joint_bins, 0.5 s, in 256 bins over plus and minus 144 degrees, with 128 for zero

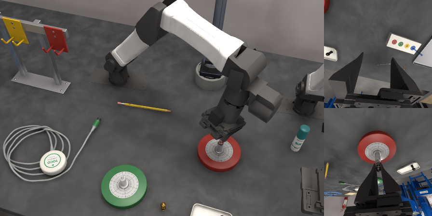R joints 61 39 62 84 109 102, 277 67 76, 26 -22 -94, 64 77 -1, 13. L joints 0 26 75 80 88 0, 397 295 111, -3 -3 -100, 0 100 -3, 75. Camera 814 34 827, -62 -15 -77, -22 97 -2

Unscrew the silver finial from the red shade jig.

127 117 146 103 121 68 36 128 128 128 128 128 128 255
